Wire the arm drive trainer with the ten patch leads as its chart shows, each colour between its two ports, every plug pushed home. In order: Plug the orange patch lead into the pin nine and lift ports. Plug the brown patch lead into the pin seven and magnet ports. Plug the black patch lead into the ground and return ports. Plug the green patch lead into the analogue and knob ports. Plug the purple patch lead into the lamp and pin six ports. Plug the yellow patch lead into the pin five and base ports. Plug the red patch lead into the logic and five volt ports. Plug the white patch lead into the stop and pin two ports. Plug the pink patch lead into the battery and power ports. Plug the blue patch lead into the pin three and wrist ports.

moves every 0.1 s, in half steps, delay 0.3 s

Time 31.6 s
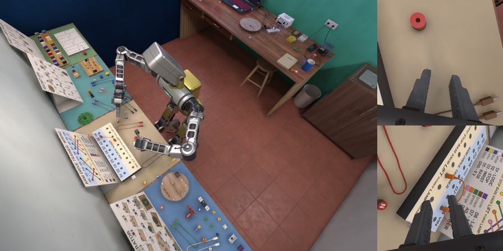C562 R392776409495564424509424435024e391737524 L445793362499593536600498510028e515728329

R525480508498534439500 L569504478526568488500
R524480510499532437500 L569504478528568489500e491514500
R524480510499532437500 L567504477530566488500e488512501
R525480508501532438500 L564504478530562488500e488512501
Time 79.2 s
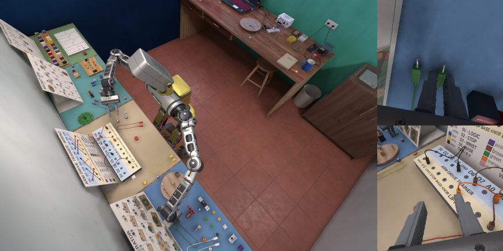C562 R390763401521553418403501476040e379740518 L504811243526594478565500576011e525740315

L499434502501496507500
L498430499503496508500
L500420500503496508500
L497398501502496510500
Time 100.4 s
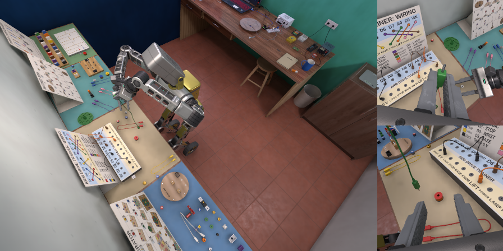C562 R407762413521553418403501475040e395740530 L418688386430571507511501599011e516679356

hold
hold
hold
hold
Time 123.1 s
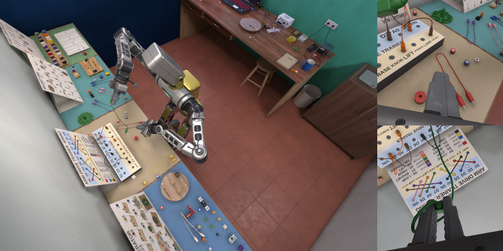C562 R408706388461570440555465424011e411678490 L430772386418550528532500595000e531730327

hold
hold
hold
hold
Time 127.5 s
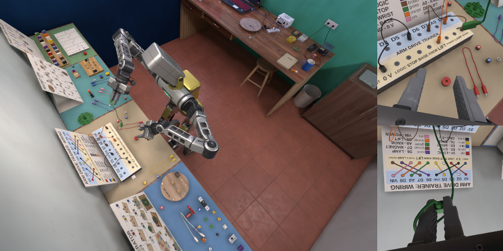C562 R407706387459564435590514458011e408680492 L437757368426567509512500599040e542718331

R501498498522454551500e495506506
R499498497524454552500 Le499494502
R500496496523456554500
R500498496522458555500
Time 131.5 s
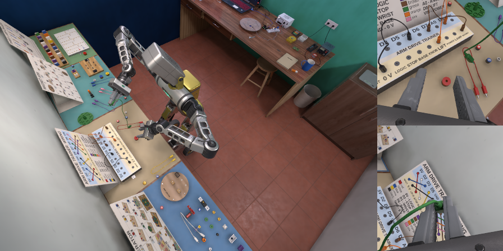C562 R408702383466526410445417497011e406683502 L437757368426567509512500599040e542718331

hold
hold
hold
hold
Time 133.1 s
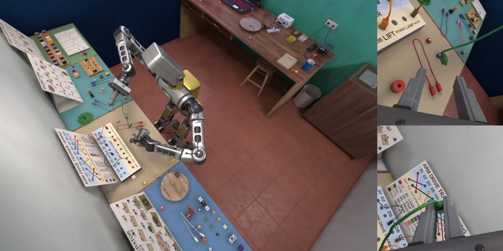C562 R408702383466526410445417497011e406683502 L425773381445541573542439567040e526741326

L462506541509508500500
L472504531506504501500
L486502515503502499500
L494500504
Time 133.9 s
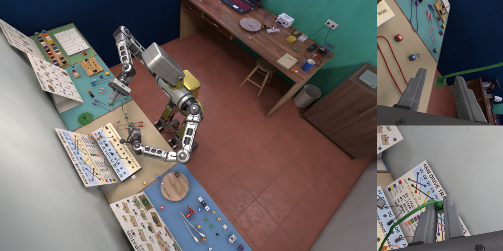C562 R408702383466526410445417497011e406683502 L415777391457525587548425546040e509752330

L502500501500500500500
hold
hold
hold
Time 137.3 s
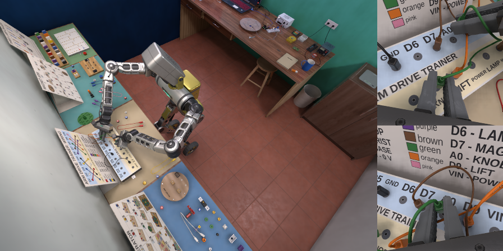C562 R367793368475571435406500535011e385723469 L392794364431572503505501600011e492732334

R499508497 L497510501
R500508500 L500512500
R500510504 L501514498
R501512503 L500516500
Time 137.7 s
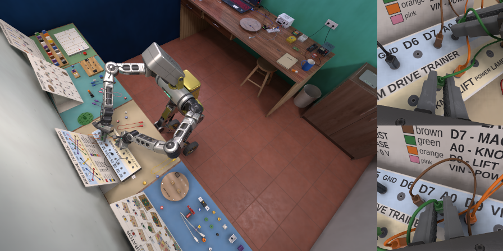C562 R368796368476571434406501535011e384725469 L392796364430572503505501600011e492734334

R500514500 L498516499
R501512498
L498512499
hold
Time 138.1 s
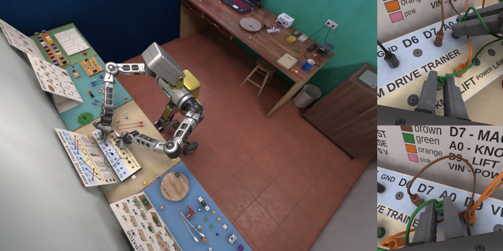C562 R367797369475571434407500536011e384726469 L392797364430572503505501600011e492735334

hold
L496518498
L497526496500500500500
L496530500500500504500
R501506498 L495528502501500507500
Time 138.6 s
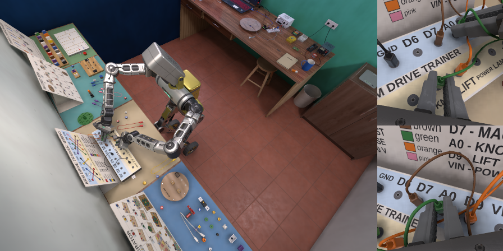C562 R367798369475571434407500536011e384726469 L392797364430571503505501600011e492735334

R502512496 L496528500500500500500e492508503
R502518496498500499500 L495530496500500491500e486496506
R500522496496500500500 L496530498500500487500e482494509
R495526496493498501500 L496528503501500489500e482496509
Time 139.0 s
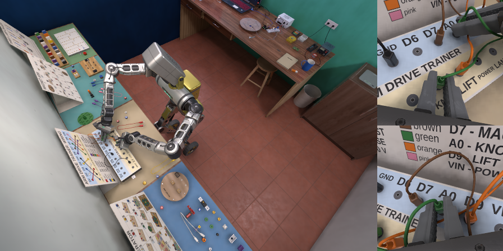C562 R367798369475571434407500536011e384727469 L392799364427568503505501600011e493737334

R498526495498498499500 L499518502
R501528494506500496500 L500510500502500496500
R498530495512500495500 L503508499501500498500
R495526496509500495500
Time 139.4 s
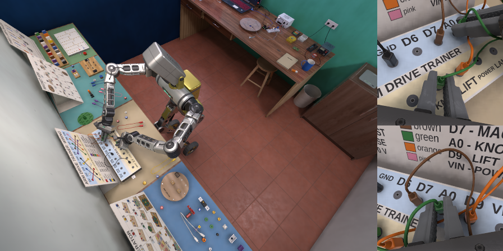C562 R367798369474568432407500536011e383729470 L392799364430571503505501600011e491735335

R498508499e500506496 L500506500
R500498500498500499500
R500496500497500501500
hold
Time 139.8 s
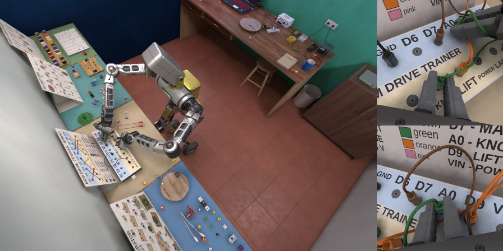C562 R367800368476572435407500535011e384727468 L392799364430571503505501600011e492735335

R501496498
hold
R501496498498500499517 L503506499501500498513
hold
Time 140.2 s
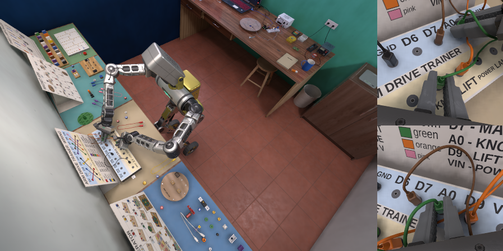C562 R367800368475571434407500536011e384728469 L392799364430572503505501600011e492735335

L500504500500500500500
hold
hold
hold
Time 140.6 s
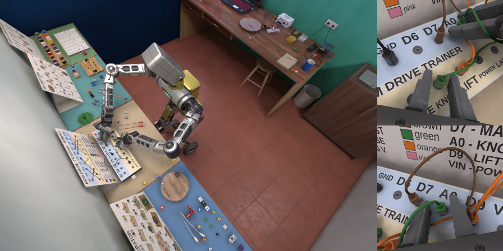C562 R367799368475571434407501536028e384728469 L392799364431572503505500600024e492735335

R503496508 L507496499
R517472542 L538472499
R538446577 L572444498
R557444597 L592430503
R561460603503506499500 L594432508500502500500e588456479
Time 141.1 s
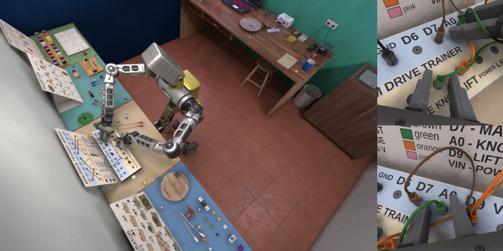C562 R368798370475571434407501536028e383726473 L393799364431572503505500600024e495734333

R529482614507526495500 L590428508501504503500
R487498623509548491500 L587420509501504503500
R447510621511564487500 L582416509501506503500
R423516616513570486500 L578414509500508504500
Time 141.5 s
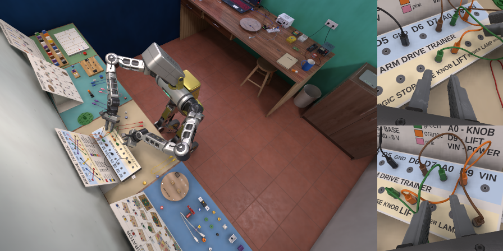C562 R379788390473572436408501539028e383722495 L412784365430571504506501600024e514725328

R411518612512574488500 L578414509502506505500e599480511
R409518613511576492500 L573418509502506505500e593490515
R410518614508576497500 L546448507e557496510
R409516613505576503500e505522522 L517482502
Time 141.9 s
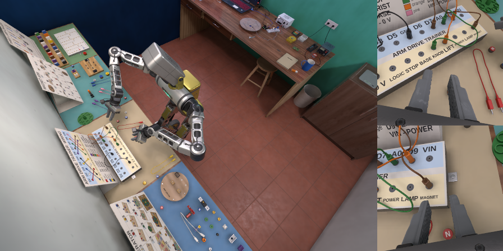C562 R369789412457578454430503571028e385724506 L427769367428569506509501600024e529722328

R409516613504576506500
R410516614504576511500
R413512613502576514500
R422512604502570514500
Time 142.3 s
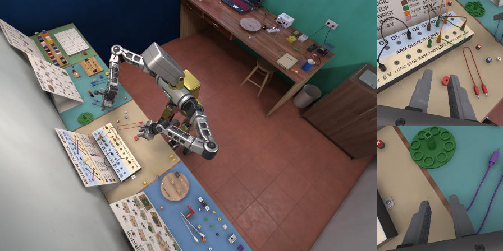C562 R348793439441580490484501599028e386728514 L437758368427567509512500599024e542720330

R451506567502544510500
R481502524503518504500
hold
R501500498
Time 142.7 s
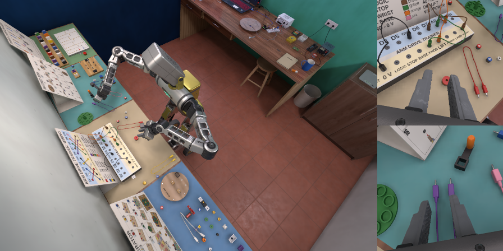C562 R333795459438576519530500595028e386731514 L437758368427567509512500599024e542720330

R500504500500500500495
R497518501
R494532504e497502492
R491540505
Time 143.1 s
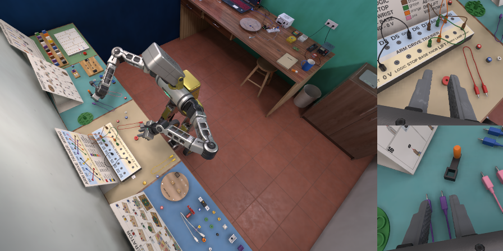C562 R331796462438575525538500593027e386731513 L437758368427567509512500599024e542720330

R491540505
R494538504
R494532504
R495528502e497522496
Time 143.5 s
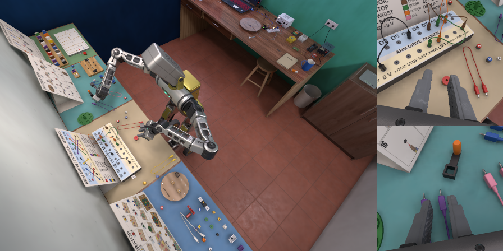C562 R329802463438575525538500593023e385732511 L437758368427567509512500599024e542720330

R495528502e498524499
R496518503
hold
hold
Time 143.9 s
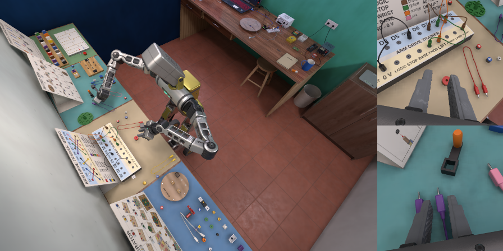C562 R328808463438575525538500593023e385735510 L437758368427567509512500599024e542720330

R500500500
R500500500500500500477 L500500500500500500516
hold
hold
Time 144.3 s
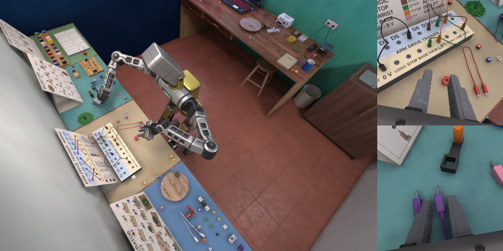C562 R327811464438575525538500593023e385737510 L437758368427567509512500599024e542720330

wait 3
R500496500
R500474500
R500448500
R500436500498498499500
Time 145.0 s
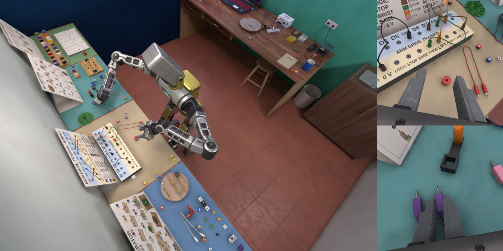C562 R327811464438575525538500593011e385737510 L437758368427567509512500599040e542720330

R498434499496496500500
R499428497494496499500
R499420497494496499500
R499400497492494498500
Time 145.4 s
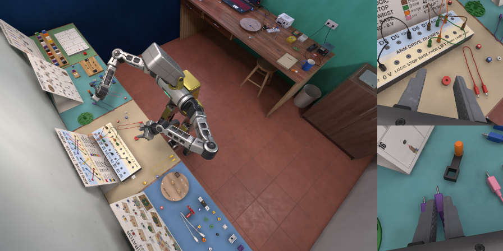C562 R327798464438575523536502593011e386733515 L437758368427567509512500599040e542720330

R499382497492494498500e516466526
R500370496490494497500
R500370496490492497500
R499372497488492497500
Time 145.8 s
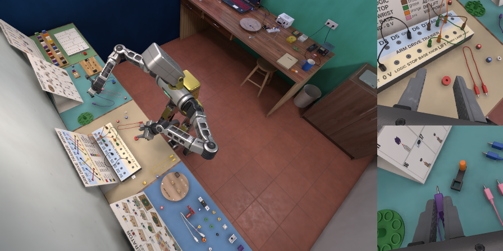C562 R327777463438577516533507594011e389728520 L437758368427567509512500599040e542720330

R499372497487492498500
R501370494487490498500
R504372491487490498500e505460489
R516378481486490497500e504454482
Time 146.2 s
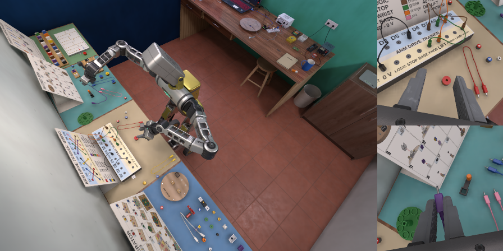C562 R327753462439579507528513595011e391724523 L437758368427567509512500599040e542720330

R528388471486490497500
R537404460486490497500
R544418455486490497500
R553428450487490496500
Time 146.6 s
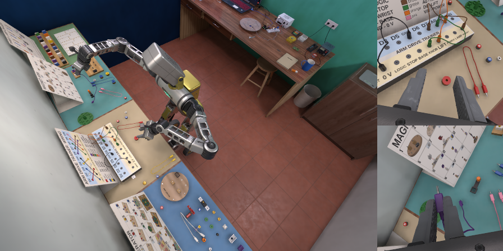C562 R331724458441580493520524595011e392714519 L437758368427567509512500599040e542720330

R559434444487490496500
R568444433486490497500e507464472
R580456423486488497500e509466473
R592470418486488497500e506470470
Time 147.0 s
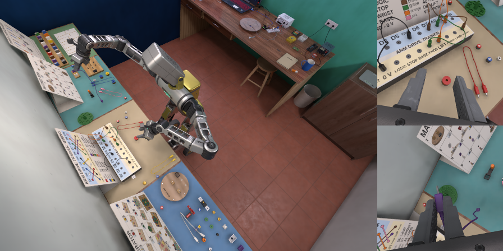C562 R342708448444580480514533593011e393707513 L437758368427567509512500599040e542720330

R596480413486490497500e503474466
R598488410487490496500e503472462
R599490408487490496500e506472456
R598490410487490496500e509472451
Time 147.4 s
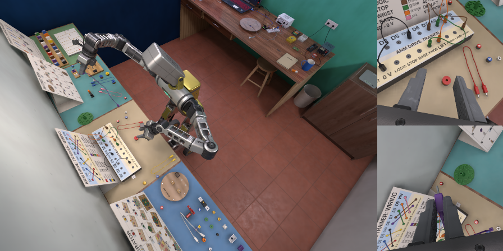C562 R360700431447578468507542590011e394700507 L437758368427567509512500599040e542720330

R598490410486490497500e510472447
R600488411486490497500e513470442
R596490413488490497500e517470439
R579492430490490497500e517476448
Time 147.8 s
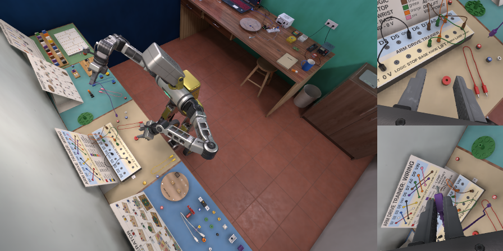C562 R381698412451576457502551586011e396694496 L437758368427567509512500599040e542720330

R560494445490492497500e515482461
R549494455492494498500
R546494456494496499500
R544494459494496499500
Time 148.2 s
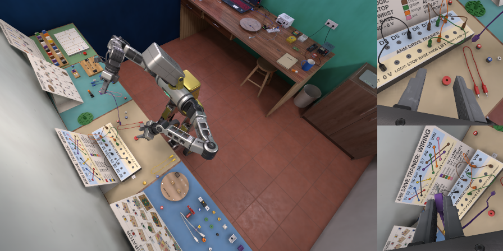C562 R397697397455573449498556583011e399689487 L437758368427567509512500599040e542720330

R536496467494496499500
R520498481
hold
hold
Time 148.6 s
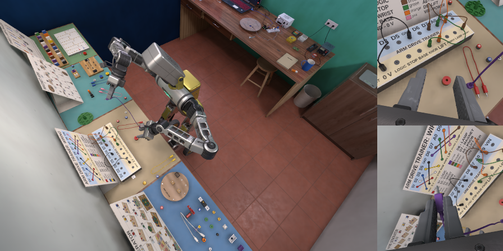C562 R408695388458571443496561579011e402686478 L437758368427567509512500599040e542720330

hold
hold
hold
hold
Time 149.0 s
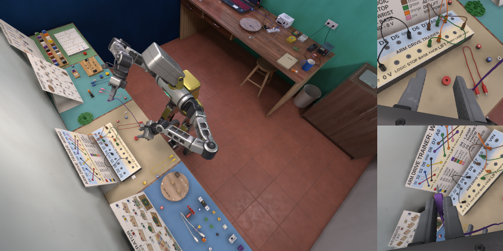C562 R409695387458571443496561579011e403686478 L437758368427567509512500599040e542720330

hold
hold
hold
hold
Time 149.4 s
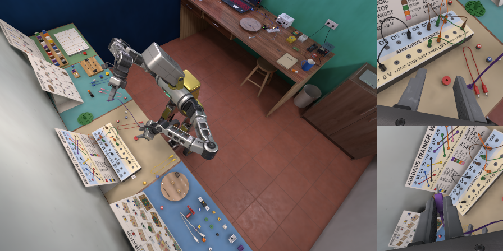C562 R408695387458571443495561579011e403686478 L437758368427567509512500599040e542720330

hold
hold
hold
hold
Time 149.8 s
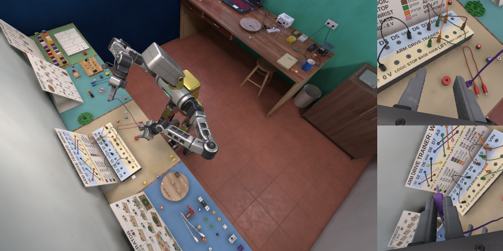C562 R408695387458571443495561579011e403686478 L437758368427567509512500599040e542720330

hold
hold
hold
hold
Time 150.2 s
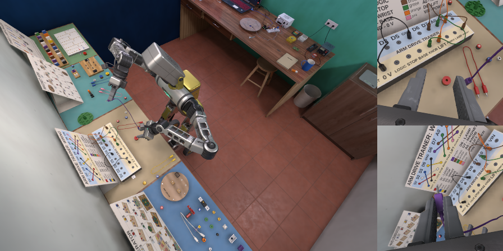C562 R408695387458571443495561579011e403686478 L437758368427567509512500599040e542720330

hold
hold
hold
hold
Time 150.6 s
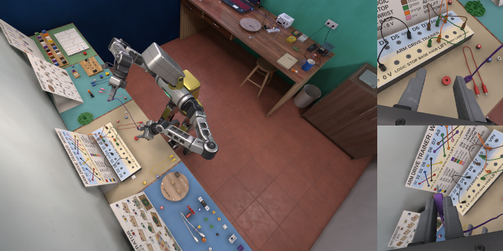C562 R408695387458571443495561579011e403686478 L437758368427567509512500599040e542720330

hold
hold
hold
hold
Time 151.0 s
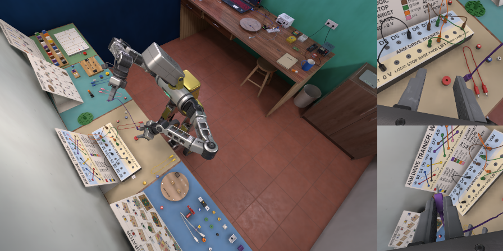C562 R408695387458571443495561579011e403686478 L437758368427567509512500599040e542720330

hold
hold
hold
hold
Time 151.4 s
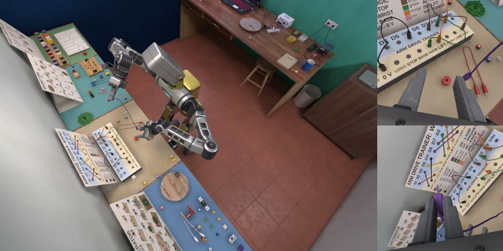C562 R408695387458571443495561579011e403686478 L437758368427567509512500599040e542720330

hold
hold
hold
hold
